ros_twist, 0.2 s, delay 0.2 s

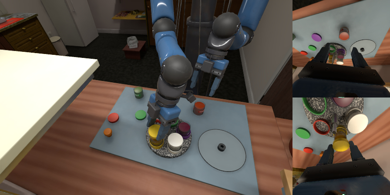R 670 -79 118, 26 -22 -94, 65 76 0, 50. L 460 53 144, 32 -14 -94, 39 92 0, 68. Base. Camera 920 16 553, -64 -29 -72, -31 94 -10

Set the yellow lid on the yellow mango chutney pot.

right_twist: {linear: {x: 0.001, y: 0.000, z: -0.052}, angular: {x: 0.00, y: 0.00, z: 0.00}}
right_gripper: {position: 0.040}
left_twist: {linear: {x: 0.000, y: 0.000, z: 0.000}, angular: {x: 0.00, y: 0.00, z: 0.00}}
left_gripper: {position: 0.068}
cmd_vel: {linear: {x: 0.000, y: 0.000}, angular: {z: 0.00}}
